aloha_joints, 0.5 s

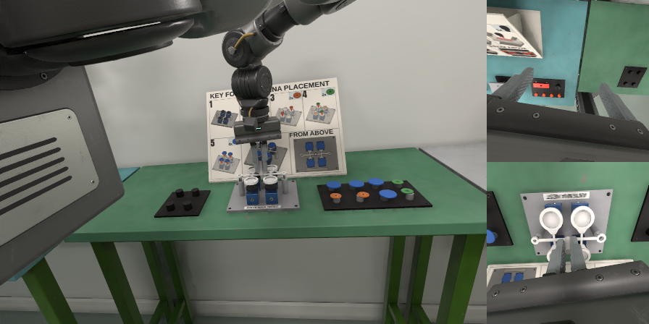R joints 100 26 -116 97 -68 6 140, 538 -214 91, 0 0 -100, -34 94 0, 9. L joints 134 32 -136 81 -79 39 127, 564 386 346, 0 0 -100, 0 -100 0, 110. Torso joints 780. Base. Camera -61 -374 348, 88 30 -36, 28 -95 -12
[2.347, 0.564, -2.370, 1.414, -1.372, 0.674, 2.225, 1.00, 1.737, 0.451, -2.016, 1.691, -1.184, 0.104, 2.452, 0.08, 0.780, 0.000, 0.000, 0.000]

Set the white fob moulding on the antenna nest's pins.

[2.347, 0.564, -2.370, 1.414, -1.372, 0.674, 2.225, 1.00, 1.706, 0.449, -2.023, 1.674, -1.168, 0.081, 2.439, 0.00, 0.780, 0.000, 0.000, 0.000]
